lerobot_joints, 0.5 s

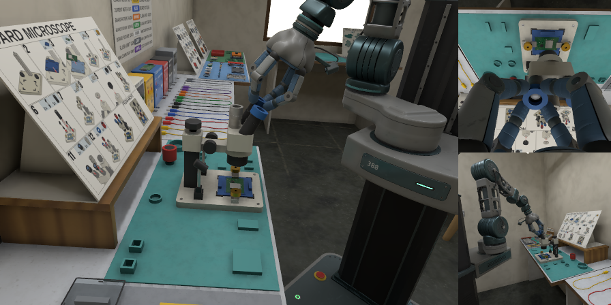R joints 115 -120 -10 130 26 39 -17, 323 -244 1020, 31 -32 -90, 95 8 30, 29, tips 0 -23 157, 24 0 157, 0 25 157, -24 0 158. Torso joints 590. Base. Camera 868 204 1215, -64 -63 -43, -72 69 7
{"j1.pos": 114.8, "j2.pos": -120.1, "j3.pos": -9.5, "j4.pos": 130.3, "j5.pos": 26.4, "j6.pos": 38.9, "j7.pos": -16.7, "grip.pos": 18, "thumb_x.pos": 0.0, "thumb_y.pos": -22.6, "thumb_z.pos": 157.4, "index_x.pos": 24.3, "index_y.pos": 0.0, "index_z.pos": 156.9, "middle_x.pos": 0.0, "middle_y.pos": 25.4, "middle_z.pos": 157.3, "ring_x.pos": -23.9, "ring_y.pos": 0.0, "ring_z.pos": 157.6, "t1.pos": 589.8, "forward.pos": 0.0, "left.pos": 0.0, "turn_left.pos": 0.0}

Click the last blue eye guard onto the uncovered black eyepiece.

{"j1.pos": 114.7, "j2.pos": -119.4, "j3.pos": -9.4, "j4.pos": 130.0, "j5.pos": 26.2, "j6.pos": 38.9, "j7.pos": -17.0, "grip.pos": 9, "thumb_x.pos": 0.0, "thumb_y.pos": -10.2, "thumb_z.pos": 151.8, "index_x.pos": 7.2, "index_y.pos": 1.0, "index_z.pos": 148.9, "middle_x.pos": 0.0, "middle_y.pos": 6.5, "middle_z.pos": 147.9, "ring_x.pos": -4.9, "ring_y.pos": 1.0, "ring_z.pos": 148.6, "t1.pos": 589.7, "forward.pos": 0.0, "left.pos": 0.0, "turn_left.pos": 0.0}
